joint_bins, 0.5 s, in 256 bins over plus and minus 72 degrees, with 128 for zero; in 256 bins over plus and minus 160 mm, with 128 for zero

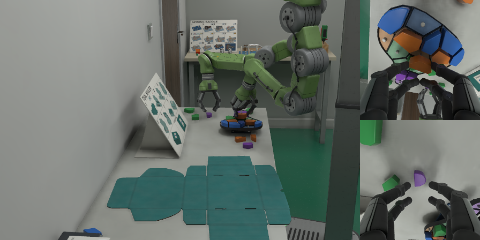R joints 3 16 35 40 150 120 -72, 560 -176 49, -11 20 -97, -88 -48 0, 36, tips 18 -26 146, 18 26 147, -18 26 147, -18 -26 147. L joints -41 -22 24 110 147 106 51, 365 -53 93, 30 -27 -91, 72 69 3, 40, tips 18 28 146, 18 -28 146, -18 -8 141, -18 8 141. Torso joints 760. Base. Camera -133 1894 769, 36 -87 -34, -93 -37 -3

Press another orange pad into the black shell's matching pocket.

128 132 121 126 132 120 131 30 128 138 128 128 118 128 128 118 128 128 138 128 113 128 125 125 110 120 140 56 128 142 132 128 110 134 128 127 128 128 129 128 128 128 128 128
